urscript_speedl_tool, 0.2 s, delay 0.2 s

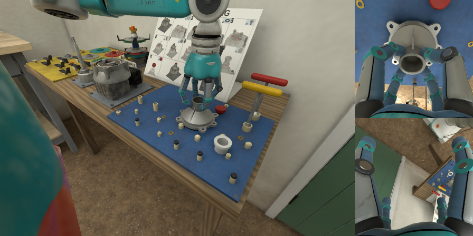R 394 -212 -61, 0 100 0, -68 0 73, 126, tips 0 -73 123, 72 0 123, 0 72 123, -72 0 123. L 58 213 348, 0 100 1, 98 0 21, 32, tips 0 22 123, 25 0 123, 0 -24 123, -21 0 122. Base. Head 47 37. Camera 1090, 0 61 79, 100 0 0

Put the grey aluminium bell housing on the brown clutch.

speedl(in_tool([0.000, 0.000, 0.000, 0.00, 0.00, 0.00]), a=5) # right
rq_move(0) # right
set_thumb([0.000, 0.000, 0.000]) # right
set_index([0.000, 0.000, 0.000]) # right
set_middle([0.000, 0.000, 0.000]) # right
set_ring([0.000, 0.000, 0.000]) # right
speedl(in_tool([0.014, -0.011, -0.047, 0.00, 0.00, -0.09]), a=5) # left
rq_move(220) # left
set_thumb([0.000, 0.000, 0.000]) # left
set_index([-0.006, 0.000, -0.003]) # left
set_middle([0.005, 0.002, -0.003]) # left
set_ring([0.006, 0.000, -0.003]) # left
set_base([0.000, 0.000, 0.00])
set_head([0.00, 0.00])
